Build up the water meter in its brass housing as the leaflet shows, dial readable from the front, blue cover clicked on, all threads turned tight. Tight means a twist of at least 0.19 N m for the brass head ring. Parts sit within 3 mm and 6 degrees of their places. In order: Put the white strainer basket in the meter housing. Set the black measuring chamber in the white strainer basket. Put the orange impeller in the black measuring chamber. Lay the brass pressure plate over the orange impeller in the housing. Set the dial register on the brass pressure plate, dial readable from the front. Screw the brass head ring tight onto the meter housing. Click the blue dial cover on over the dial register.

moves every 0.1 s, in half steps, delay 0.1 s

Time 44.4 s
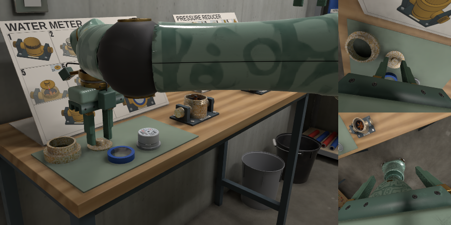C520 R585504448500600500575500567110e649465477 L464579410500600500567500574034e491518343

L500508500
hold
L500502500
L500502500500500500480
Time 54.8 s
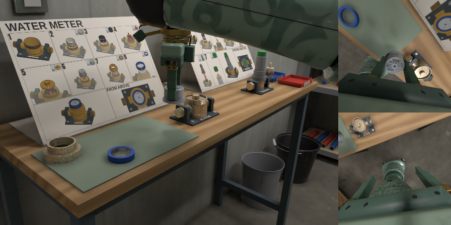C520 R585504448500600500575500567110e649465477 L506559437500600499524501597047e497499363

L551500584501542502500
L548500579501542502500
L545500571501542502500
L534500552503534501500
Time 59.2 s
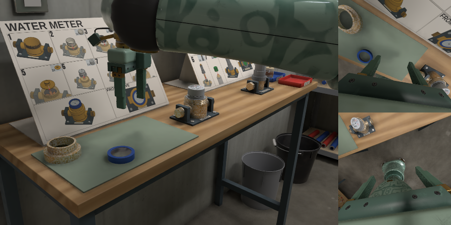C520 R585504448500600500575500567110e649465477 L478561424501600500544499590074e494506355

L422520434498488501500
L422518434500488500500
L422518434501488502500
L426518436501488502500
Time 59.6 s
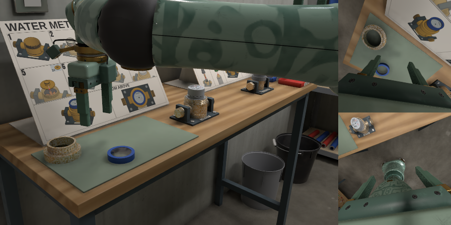C520 R585504448500600500575500567110e649465477 L460566409500600500537499593074e492510345

L432516442498490501500
L451512458498492501500
L469506475500494500500
L487502487
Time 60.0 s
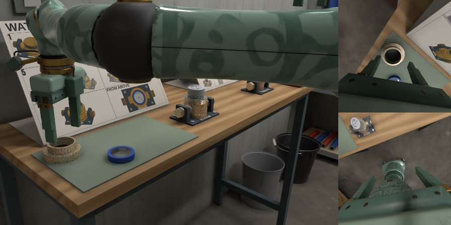C520 R585504448500600500575500567110e649465477 L447569398500600500530500595074e491512341

hold
hold
hold
hold
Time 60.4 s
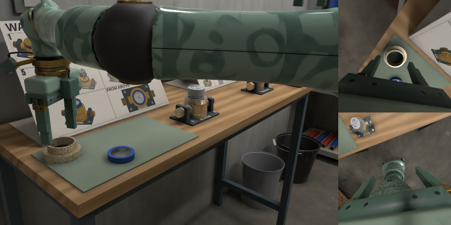C520 R585504448500600500575500567110e649465477 L446569397500600500529500596074e491513341

hold
hold
L503498501
hold
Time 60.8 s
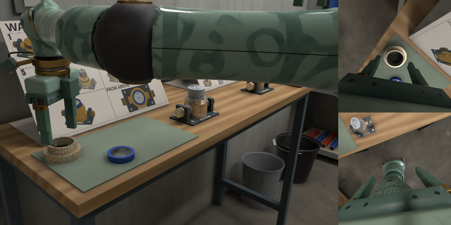C520 R585504448500600500575500567110e649465477 L446569397500600500529500596074e491513341

hold
hold
L500508500
L503518501
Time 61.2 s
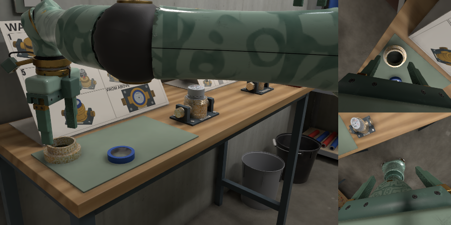C520 R585504448500600500575500567110e649465477 L446570398500600500529500596074e491513341

L503524501
L500524500
L500520500
L502514499
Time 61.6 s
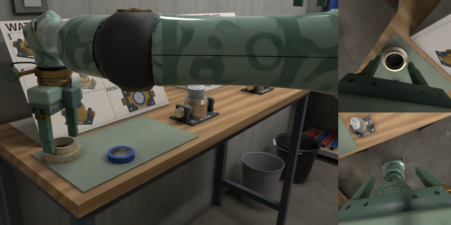C520 R585504448500600500575500567110e649465477 L446575398500600500529500596074e491515341

L502508499
hold
hold
L500500500500500500476
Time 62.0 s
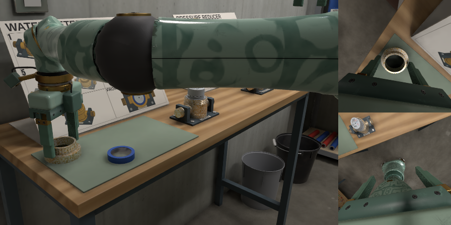C520 R585504448500600500575500567110e649465477 L446577398500600500529500596074e491516341

hold
hold
L502498499
hold
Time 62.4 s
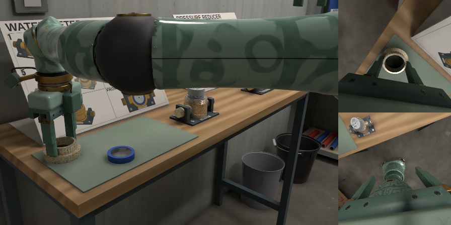C520 R585504448500600500575500567110e649465477 L446577398500600500529500596058e491516341

hold
L502476499501494502490
L502452499500488500500
L504422502500484500500e502458499
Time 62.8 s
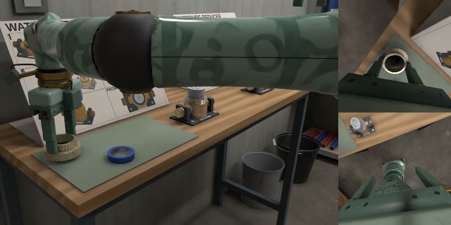C520 R585504448500600500575500567110e649465477 L446574398500600500526500597058e491515340

L513402508500482500500
L533406524500482500500
L556428544500482500500
L571458561499482498500
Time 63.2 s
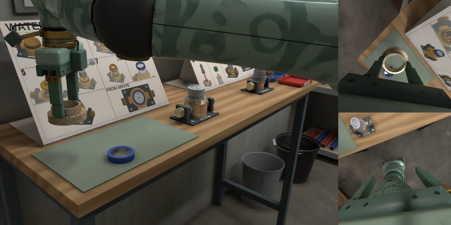C520 R585504448500600500575500567110e649465477 L451555402499600501513500599058e491506341

L581484568499482498500
L585496571500482500500
L587500570502482499500
L584498569502482499500
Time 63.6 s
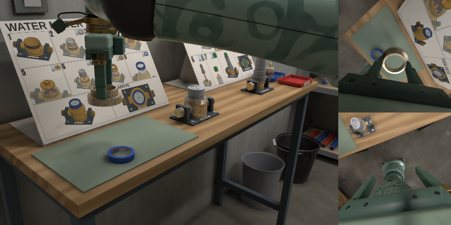C520 R585504448500600500575500567110e649465477 L469552417499600500499500600058e493501347

L584498569500482500500
L585498571500482500500
L585498571502482499500
L584498569502482499500
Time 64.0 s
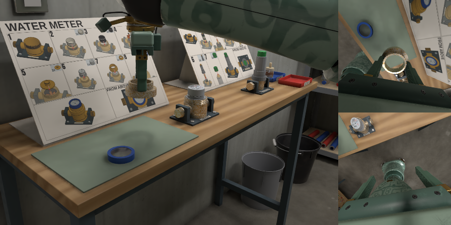C520 R585504448500600500575500567110e649465477 L487552432499600500485500599058e496498359

L584498569502484499500
L585498571500484500500
L584500569500482500500
L580498567503482501500
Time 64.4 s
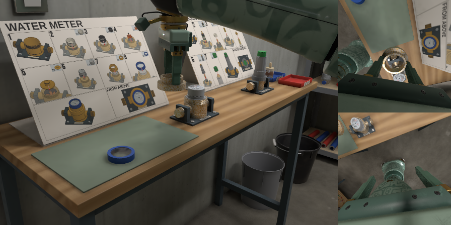C520 R585504448500600500575500567110e649465477 L506552448500600499472501596058e503495374

L574498561503482501500
L556498544502486499500
L535498527500490500500
L515498512
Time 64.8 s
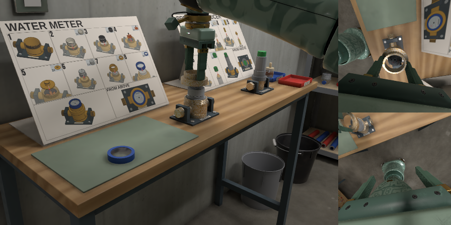C520 R586504448500600500575500567110e649465477 L520552460500600500460500592058e513494387

L504498502
hold
hold
hold
